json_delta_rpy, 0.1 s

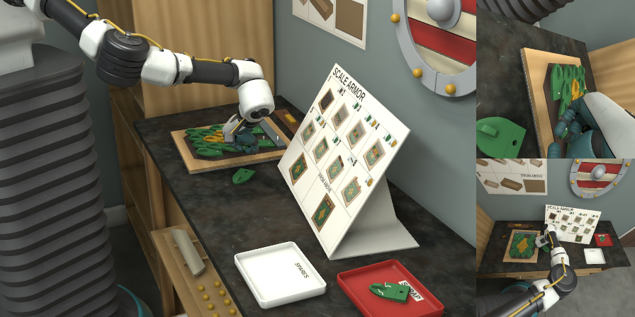R 332 -523 48, 44 1 -90, -9 100 -3, 2, tips 18 34 106, 18 60 108, 7 44 74, -10 41 65, -21 40 59. Base. Camera -675 -1574 748, 61 66 -44, 72 -70 -4

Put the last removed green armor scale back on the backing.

{"arm": {"position": {"x": -14.0, "y": -8.5, "z": -5.2}, "rotation": {"roll": 1.4, "pitch": -0.9, "yaw": 3.9}}}
